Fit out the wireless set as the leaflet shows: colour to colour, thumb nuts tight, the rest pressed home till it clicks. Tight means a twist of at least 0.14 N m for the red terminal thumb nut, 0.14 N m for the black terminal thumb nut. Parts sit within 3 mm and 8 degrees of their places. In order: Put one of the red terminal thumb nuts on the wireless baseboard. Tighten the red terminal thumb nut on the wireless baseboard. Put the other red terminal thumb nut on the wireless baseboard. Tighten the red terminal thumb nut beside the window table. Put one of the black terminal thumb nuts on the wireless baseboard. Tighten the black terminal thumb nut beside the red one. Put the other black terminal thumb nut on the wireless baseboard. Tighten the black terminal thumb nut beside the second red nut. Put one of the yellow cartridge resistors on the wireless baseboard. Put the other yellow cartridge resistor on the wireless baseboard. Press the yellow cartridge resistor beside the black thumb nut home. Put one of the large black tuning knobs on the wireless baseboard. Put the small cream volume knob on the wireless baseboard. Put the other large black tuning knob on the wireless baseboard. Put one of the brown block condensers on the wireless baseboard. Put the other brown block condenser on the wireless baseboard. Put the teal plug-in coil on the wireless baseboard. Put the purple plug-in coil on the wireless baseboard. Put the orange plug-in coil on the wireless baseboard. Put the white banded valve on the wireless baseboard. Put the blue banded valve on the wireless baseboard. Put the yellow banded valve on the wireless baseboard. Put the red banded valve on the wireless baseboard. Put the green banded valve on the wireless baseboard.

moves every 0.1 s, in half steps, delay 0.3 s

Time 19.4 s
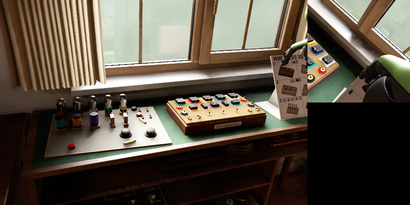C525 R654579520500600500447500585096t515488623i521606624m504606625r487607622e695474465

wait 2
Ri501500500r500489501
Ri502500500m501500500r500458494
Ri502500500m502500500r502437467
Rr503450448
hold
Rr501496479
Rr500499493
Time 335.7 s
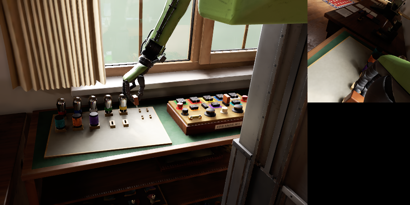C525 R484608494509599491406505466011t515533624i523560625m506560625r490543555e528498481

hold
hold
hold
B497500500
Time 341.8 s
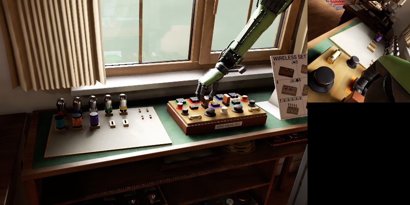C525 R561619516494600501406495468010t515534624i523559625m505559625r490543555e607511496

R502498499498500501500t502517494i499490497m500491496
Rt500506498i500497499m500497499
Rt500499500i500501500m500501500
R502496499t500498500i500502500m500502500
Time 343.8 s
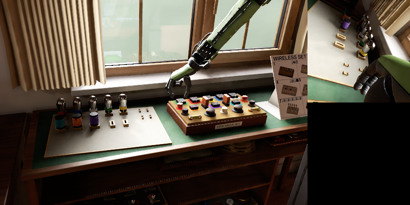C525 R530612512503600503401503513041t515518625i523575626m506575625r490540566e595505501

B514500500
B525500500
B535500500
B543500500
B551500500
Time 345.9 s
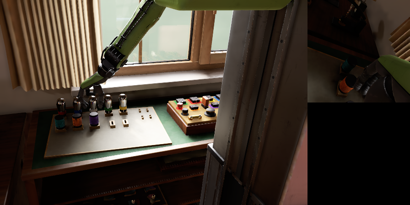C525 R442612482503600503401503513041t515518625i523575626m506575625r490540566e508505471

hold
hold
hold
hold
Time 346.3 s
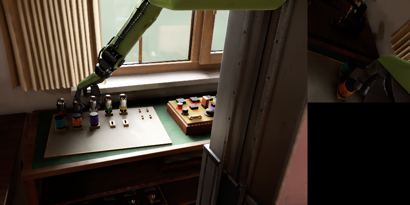C525 R441612481503600503401502513041t515518625i523575626m506575625r490540566e506505470

hold
hold
hold
R484500498501508502500
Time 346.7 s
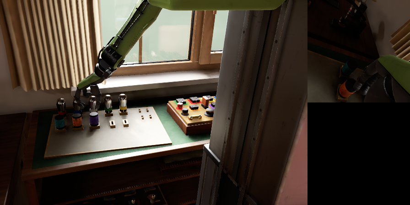C525 R441612481503600503401503513041t515518625i523575626m506575625r490540566e506505470

R466500496503518505500
R442500492504532509500
R424502489503546512500
R419504488501554513500
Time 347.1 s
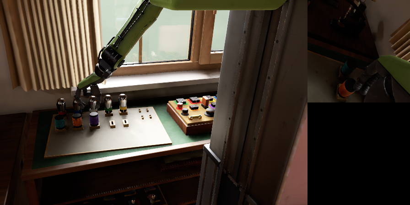C525 R440612481502600504401502516041t515518625i523575626m506575625r490540566e506505470

R420506490500558512500
R428508492498560508500
R440508491496560505500
R456508495497558499500
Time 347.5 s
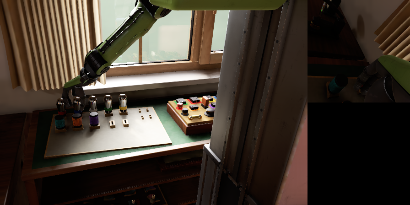C525 R425613479496600506411494546041t515518625i523575626m506575625r490540566e502515464

R473510498498552497500
R486512500498538497500
R494512499498522497500
hold
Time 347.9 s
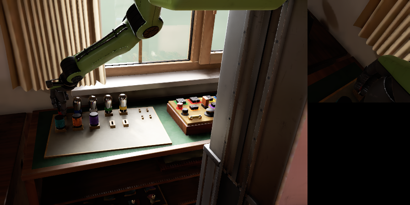C525 R412615477495600506440492580041t515518625i523575626m506575625r490540566e492528452

R501500502
hold
R500500500500500500500
R500502500
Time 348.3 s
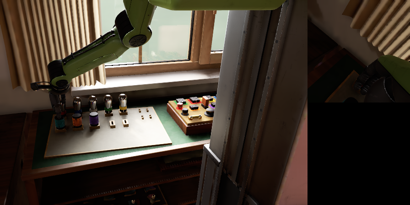C525 R410618477498600505457495590041t515518625i523575626m506575625r490540566e486532446

R501514502499504498500
R503528501496506498500
R502538499494502499500
R500540500494498499500t500505500i500495500m500496500
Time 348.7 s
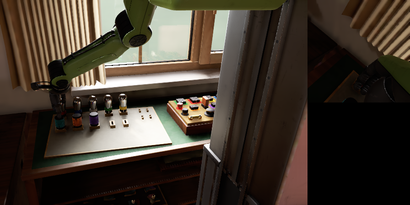C525 R410618477498600505457495590041t515518625i523575626m506575625r490540566e486532446

R499530503496496498500t500512500i500489500m500489500
R500518500497496499500t500506499i500497499m500498499
R500508500t500502500i500497500m500498500
Rt501504499i500497499m500498499
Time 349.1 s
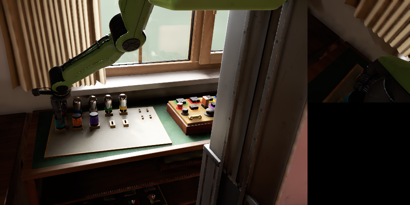C525 R411625477500600501458499591040t515519625i523574626m506574625r490540566e481535441

Rt501509498i500493499m500494499r500500498
Rt501511498i499493499m500494499r500500497
Ri499494499
Rr500500497
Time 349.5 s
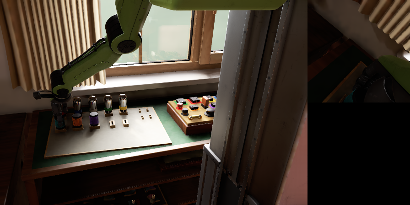C525 R411628477500600500457500590028t515525624i524568625m506569625r490540566e479536440

Rr500500497
hold
Rr500501497
R500490500502500499500
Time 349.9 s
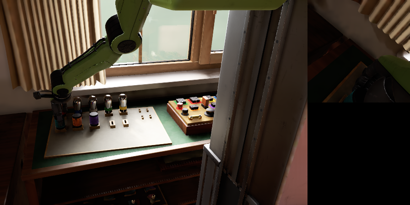C525 R411628477500600500457500590027t515525624i524567626m507568625r490540562e479535440

R500480500503500501500
R500472500504500502500r500501498
R500466500506500501500
R500446500508498502500
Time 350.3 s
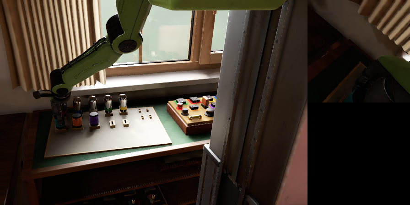C525 R411627478500600501457499590027t515525624i524567626m507568625r490541558e480535440

R499430498511498502500r500501499
R501432494509500503500
R503444493506502506500t501512497i499494498m499494498r500501499
R502468496t501514496i499493498
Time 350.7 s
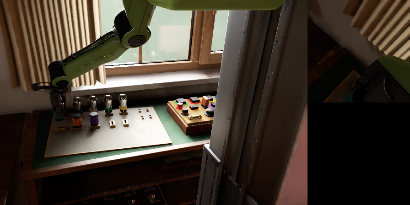C525 R410617478498600506456494590027t515525624i524567626m507568625r490542557e485533446

R502490499501502502500t501515496m500493497
hold
hold
hold
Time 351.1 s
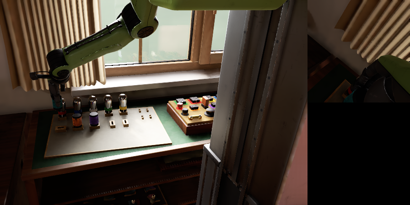C525 R411607477495599510457489590026t515526624i523567625m506568625r490543556e490527453

R499500498 B497500500
B490500500
B483500500
R506498501500500500500 B476500500
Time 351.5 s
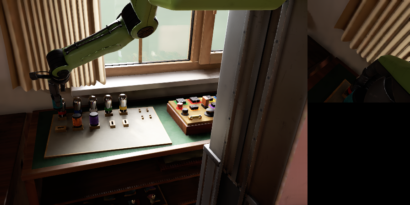C525 R411607477495599510458489590026t515526624i524567625m507568625r490543556e490527453

B470500500
B463500499
B457500499
B452500500
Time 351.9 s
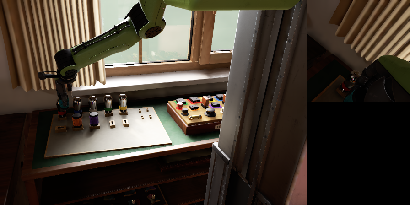C525 R418607480496599511458489590026t515526624i524567625m507568625r490543556e496527455

B447500500
B442500499
B438500499
B435500499
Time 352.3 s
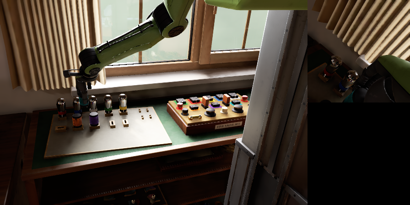C525 R437607486496599510458489590026t515526624i524567625m507568625r490543556e514527461

B432500500
B430500500
B429500499
B428500499
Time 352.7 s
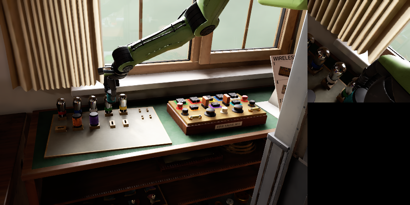C525 R463607496496599510458489590026t515526624i524567625m507568625r490543556e539527470

B428500499
B428500499
B430500499
B432500500
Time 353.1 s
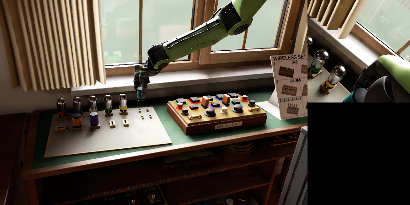C525 R493607506496599510458489590026t515526624i524567625m507568625r490543556e569527480

B435500500
B438500499
B441500499
B446500500
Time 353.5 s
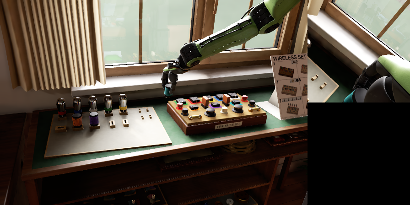C525 R523607516496599510458489590026t515526624i524567625m507568625r490543556e598527490

B451500500
B456500499
B463500499
B469500500
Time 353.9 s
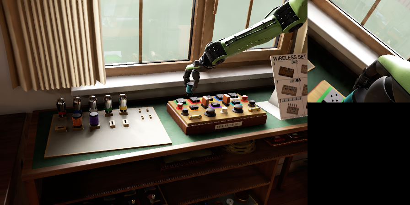C525 R547607524495599510458489590026t515526624i524567625m507568625r490543556e623527498

B475500500
B481500500
B489500500
hold
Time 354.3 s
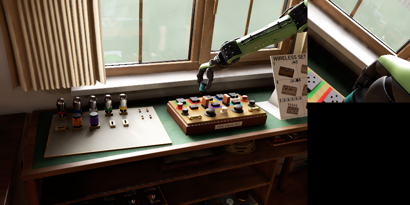C525 R562607529496599510458489590026t515526624i524567625m507568625r490543556e639527504

hold
hold
hold
hold
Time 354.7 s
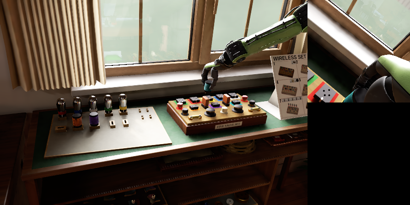C525 R566607530495599510458489590026t515526624i524567625m507568625r490543556e644527505

hold
hold
hold
R509492499502496499500
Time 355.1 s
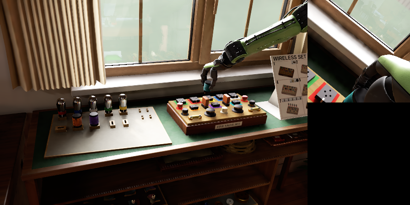C525 R565607530496599510458489590026t515526624i524567625m507568625r490543556e644527505

R524482501506492498500
R546472501507488496500
R563468497508486495500
R577474493508484490500
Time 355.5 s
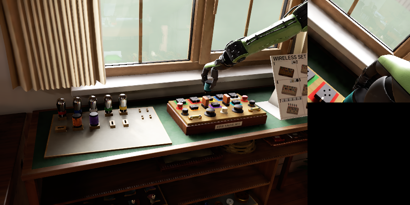C525 R566606530496599512456488589026t515526624i524567625m507568625r490543556e645527506

R584486490504484488500
R585506492496490491500
R583526496489498495500
R570546497481508500500
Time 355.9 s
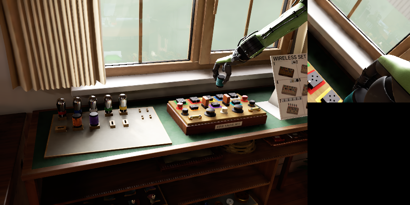C525 R581600530500599517446486583026t515526624i524567625m507568625r490543556e653516516

R553556496477514505500
R529550497484512505500
R512536497491506501500
R502518496496502501500
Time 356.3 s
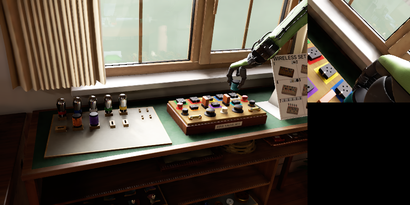C525 R597606529501600507447494584026t515526624i524567625m507568625r490543556e661508520

R502506499
hold
hold
R500500500498500501500
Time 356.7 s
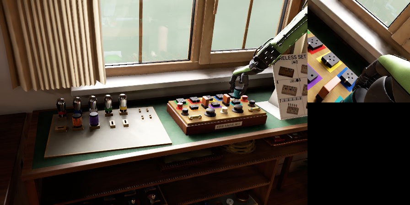C525 R599613528500600501450499587026t515526624i524567625m507568625r490543556e665513517

R500504500
R500506500
R500508500
R500508500
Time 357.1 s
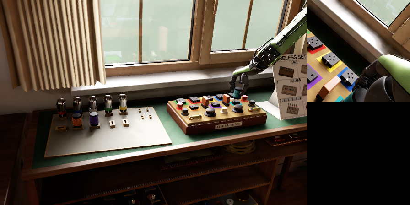C525 R600613528499600500450499587026t515526624i524567625m507568625r490543556e665513517

R500508500
R500506500500500500500
hold
hold
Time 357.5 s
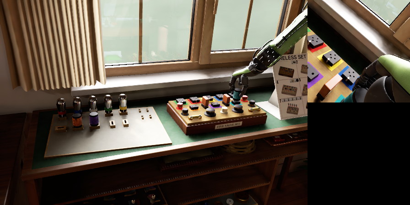C525 R600615528499600500450500587026t515526624i524567625m507568625r490543556e665515516

hold
R499502498t502521494i499489497m499489495
R499508498500500500500t503524493i498488497m499487495
R500510500t503525492i498487497
R500508500
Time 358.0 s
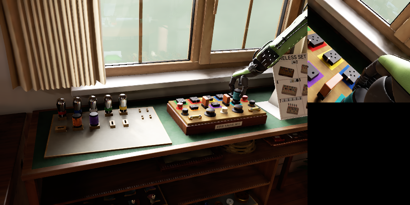C525 R600615528500600500450500587026t515526624i524567625m507568625r490543556e665516515

R500508500500500500500
R500508500
hold
hold
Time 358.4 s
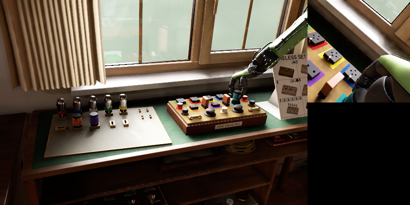C525 R599617528500600499450500587025t515526624i523566626m506567624r490543556e665517514

R500502500
R502498499
R500496500
hold
R502496499
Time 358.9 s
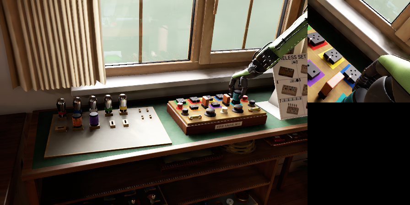C525 R599617528500600499450500587025t515526624i523567626m506567624r490543556e665517514

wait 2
Rt501513497i499494498m500494498
R502496499500502500500t500501500i500501500m500500501
Rt500499500i500502500m500502500
R502496499500500500500t500498500i500503500m500503500
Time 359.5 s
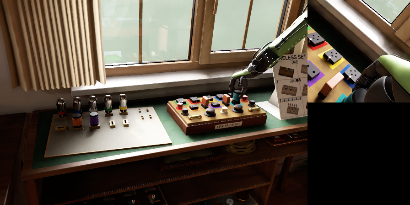C525 R599616528500600499450501587025t515526624i523566626m506567625r490543556e665516515

R502484499501498502500t500497499i500503500m500504499
R496470498t500494500i500506500m500506500r500499502
R479462497505502504500t500496500m500503500r500499505
R462462496509506506500m500502500r500499505
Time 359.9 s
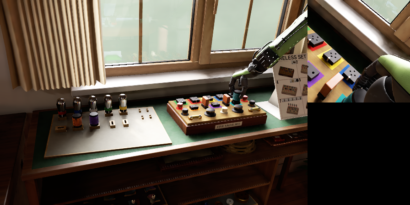C525 R599616528500600499451500587030t515523625i524569626m506569625r490543556e665516515

R448478498509510506500r500499505
R445492503506510506500r500499505
R466500503502508503500r500499504
R489500502r500499503
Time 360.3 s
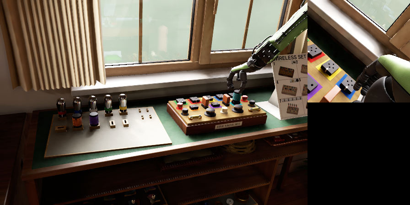C525 R595608528497600503452496588040t515519624i524575626m506574625r490542560e662512518

hold
hold
hold
hold
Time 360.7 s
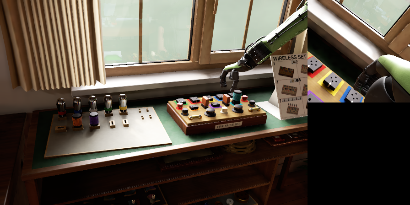C525 R587608529494600506458492590041t515519624i524575626m506574625r490541565e659516515

B502500500
B507500500
B514500500
B522500500
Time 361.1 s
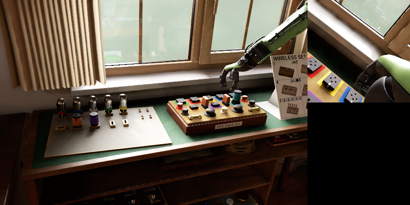C525 R587608529494600506457492590041t515519624i524575626m506574625r490540566e659516515

B530500500
B538500499
B544500499
B550500499
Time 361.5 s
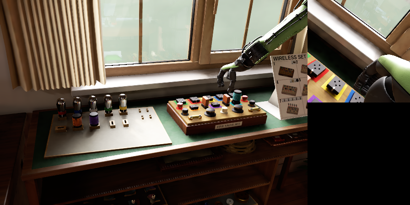C525 R583607527494600506457492590041t515519624i524575626m506574625r490540566e654516514

B555500499
B559500499
B563500500
B567500500
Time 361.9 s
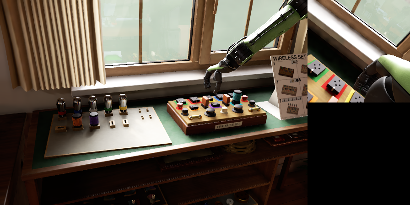C525 R565608521494600506458492590041t515519624i524575626m506574625r490540566e636516508

B570500499
B571500499
B571500499
B571500499
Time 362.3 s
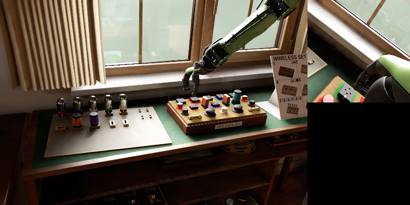C525 R539608513494600506458492590041t515519624i524575626m506574625r490540566e610516499

B570500499
B567500499
B564500499
B561500499
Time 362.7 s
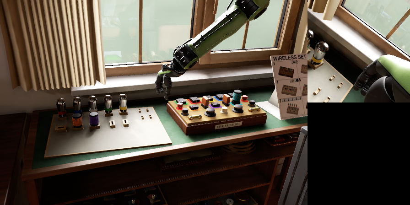C525 R509608503494600506458492590041t515519624i524575626m506574625r490540566e581516490

B557500499
B552500499
B546500499
B540500499
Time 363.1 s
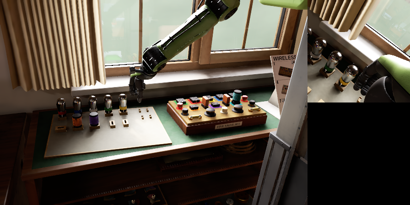C525 R482608495494600506458492591041t515519624i524575626m506574625r490540566e554516481

B533500500
B525500500
B518500500
B510500500
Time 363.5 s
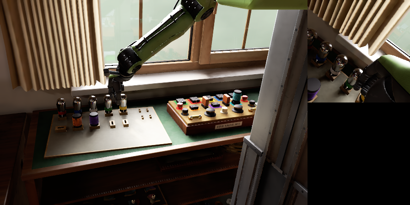C525 R463608489494600506458492591041t515519624i524575626m506574625r490540566e534516475

hold
hold
R486500500m500501501
R464506497502502499500
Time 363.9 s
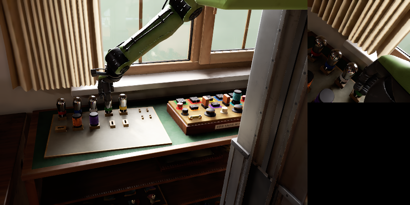C525 R455608486494600506459492591041t515519624i524575626m506574625r490540566e527516472

R443522495501508497500m500501500
R435538493498512497500
R453542495495512496500
R480536499495508496500
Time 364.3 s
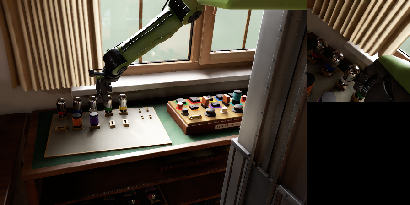C525 R452608486494600507459491591041t515519624i524575626m506575626r490540566e525519470

R498518501498504497500
R501504502
hold
hold
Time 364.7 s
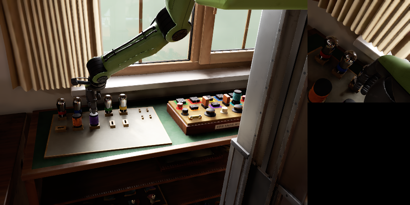C525 R442617485498600504466495594041t515519624i524575626m506576625r490540566e516531459

hold
hold
hold
R500498500
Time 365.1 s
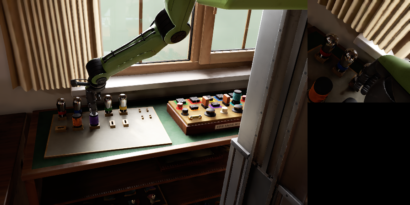C525 R442618485498600504467496594041t515519624i524575626m506576625r490540566e515531458

hold
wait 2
R502512499497500499500
R504526499
R503536501494500499500
